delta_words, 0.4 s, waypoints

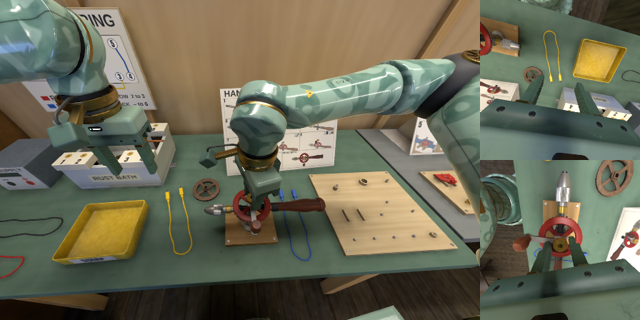R 28 328 215, 0 100 0, -34 0 94, 34. L -213 243 229, 0 100 -1, -100 0 -5, 60. Base. Head -12 44. Camera 476, 0 70 72, 100 0 0

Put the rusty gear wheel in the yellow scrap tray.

R away 1 ccw 56 L near 1 tipaway 1 B500500500 E501500
